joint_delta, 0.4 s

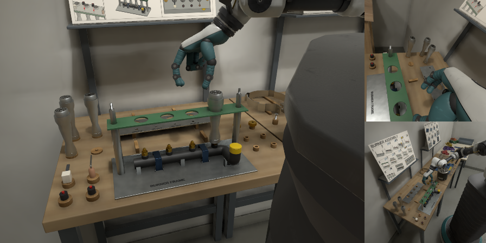R joints -18 59 121 51 -51 31, 397 -339 202, -1 28 -96, 100 3 -1, 50, tips 15 14 124, 24 79 125, 6 79 125, -10 40 66, -21 38 59. Torso joints 462. Base. Camera 134 210 393, 42 -79 -44, -89 -46 -2

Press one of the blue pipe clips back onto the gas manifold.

R618493349817427148501t500500500i500500500m500500500r500500500l500500500 B500500500
